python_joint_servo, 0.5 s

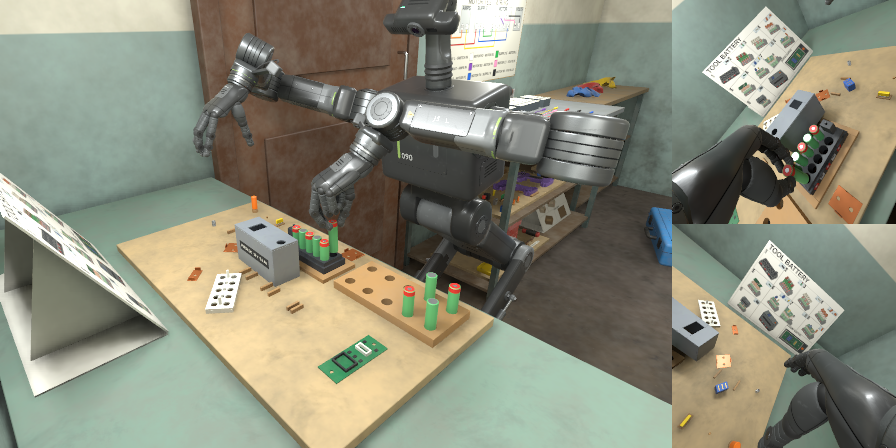R joints 122 64 -85 117 -99 86 -128, 488 -269 211, 0 0 -100, 100 0 0, 96, tips 15 -12 123, 21 106 124, 4 106 125, -13 107 122, -28 104 102. L joints 114 40 -91 123 71 -72 63, 462 62 122, 0 0 -100, -91 42 0, 11, tips 15 -32 124, 24 -59 125, 6 -57 124, -10 -43 56, -22 -41 51. Torso joints 175. Base. Camera 952 608 468, -61 -67 -43, -74 68 -1
right.servo_j([2.136, 1.123, -1.477, 2.036, -1.731, 1.499, -2.229])
right.gripper.move(0.096)
right.move_thumb(0.015, -0.012, 0.123)
right.move_index(0.021, 0.106, 0.124)
right.move_middle(0.004, 0.106, 0.125)
right.move_ring(-0.013, 0.107, 0.122)
right.move_little(-0.028, 0.104, 0.102)
left.servo_j([1.993, 0.699, -1.589, 2.149, 1.238, -1.259, 1.108])
left.gripper.move(0.011)
left.move_thumb(0.015, -0.032, 0.124)
left.move_index(0.024, -0.059, 0.125)
left.move_middle(0.006, -0.057, 0.124)
left.move_ring(-0.010, -0.043, 0.056)
left.move_little(-0.022, -0.041, 0.051)
torso.move(0.175)
base.move(0.000, 0.000, 0.000)

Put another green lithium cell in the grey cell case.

left.servo_j([1.967, 0.729, -1.586, 2.156, 1.220, -1.219, 1.106])
left.gripper.move(0.000)
left.move_thumb(0.016, -0.039, 0.122)
left.move_index(0.022, -0.053, 0.124)
left.move_middle(0.006, -0.055, 0.124)
left.move_little(-0.021, -0.040, 0.052)
